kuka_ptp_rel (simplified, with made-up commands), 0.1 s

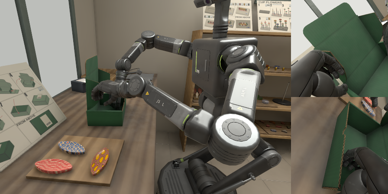R joints 110 32 -124 95 111 -35 -21, 500 -89 803, -4 -14 -99, 33 93 -14, 76, tips 16 1 124, 20 93 125, 4 91 125, -12 88 122, -27 90 109. L joints 52 50 -50 113 40 -33 26, 563 114 907, 47 -35 -81, -65 49 -58, 20, tips 15 -29 124, 21 -64 125, 4 -64 125, -12 -65 122, -28 -67 110. Torso joints 218. Base. Camera 454 761 1167, -10 -93 -35, -99 10 4

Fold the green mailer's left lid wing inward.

R: GRIP(77.0)
R: SET_thumb({thumb_x -0.8, thumb_y -0.4, thumb_z 1.0})
L: PTP_REL {A1 -0.51, A2 -4.24, A3 0.79, A4 -0.27, A5 -6.20, A6 -5.20, A7 3.10}
L: GRIP(20.2)
